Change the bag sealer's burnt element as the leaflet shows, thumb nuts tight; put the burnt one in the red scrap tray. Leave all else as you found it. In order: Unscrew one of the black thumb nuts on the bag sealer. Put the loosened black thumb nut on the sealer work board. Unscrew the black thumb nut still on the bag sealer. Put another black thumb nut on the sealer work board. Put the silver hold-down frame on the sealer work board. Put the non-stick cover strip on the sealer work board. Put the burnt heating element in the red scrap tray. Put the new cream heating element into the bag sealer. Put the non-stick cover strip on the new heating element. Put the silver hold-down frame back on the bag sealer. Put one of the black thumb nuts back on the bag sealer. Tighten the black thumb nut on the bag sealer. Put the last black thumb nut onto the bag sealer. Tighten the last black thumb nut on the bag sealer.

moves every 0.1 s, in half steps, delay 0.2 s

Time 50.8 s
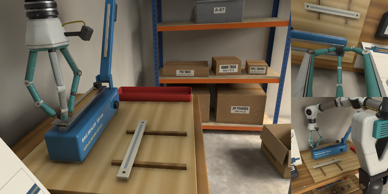C521 R450554374500600500449500414028t500480699i517510699m482510699e517457429

Rt500510497i487492496m513493496
Rt500527489i467481483m532481484
Rt500541480i451472469m548472470
R502498496500492500500t500536483i455473473m543475474
R502496496500452500500t500533485i458473475m541476476
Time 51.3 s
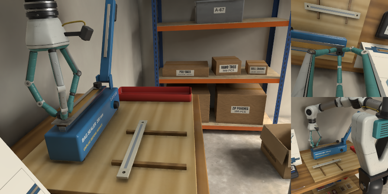C521 R450554374500600500449500414020t500484698i514509698m486508698e517457429

R502496496500404500500i459472475m541476477
R502496496500368500500m542478476
R502496496500354500500i460471475m543478476
R502496496502350500500
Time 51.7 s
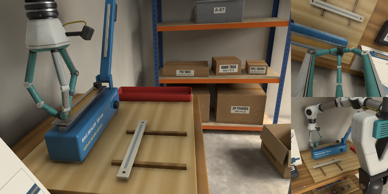C521 R450554374500600500470500405019t500484697i512510698m485507698e517458429

R502496496502350500500i460470475m544478476
R502496496502350500500e500508498
R502496498500350500500
R502496498500348500500
